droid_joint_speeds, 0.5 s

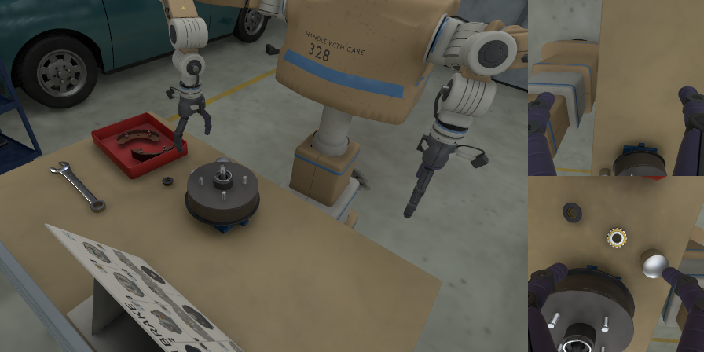R joints 104 41 -119 109 -67 3 -24, 367 -296 150, 0 1 -100, -100 0 0, 100, tips 0 -59 146, 0 58 147. L joints 128 49 -121 129 -73 17 -9, 311 311 257, 0 -2 -100, 100 8 0, 126, tips 0 75 146, 0 -74 146. Torso joints 577. Base. Camera 975 299 744, -66 -37 -65, -55 83 8

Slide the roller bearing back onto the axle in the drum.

[-0.33, -0.12, -0.17, -0.25, 0.31, -0.22, -0.13, 0.48, 0.000, 0.023, 0.000, 0.000, -0.036, 0.000, 0.02, 0.00, 0.01, 0.00, -0.01, 0.02, 0.00, 0.00, 0.000, 0.000, 0.000, 0.000, 0.000, 0.000, -0.007, 0.000, 0.000, 0.000]
